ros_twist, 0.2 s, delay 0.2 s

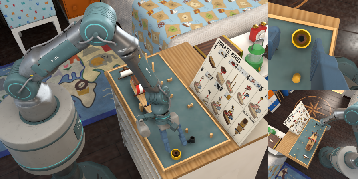R 550 -203 76, 8 -41 -91, -98 -19 0, 57. Base. Camera 425 -875 1152, 2 70 -72, 99 -13 -10

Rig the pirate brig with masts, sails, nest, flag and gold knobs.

twist: {linear: {x: 0.010, y: -0.035, z: -0.077}, angular: {x: 0.00, y: 0.00, z: 0.00}}
gripper: {position: 0.057}
cmd_vel: {linear: {x: 0.000, y: 0.000}, angular: {z: 0.00}}
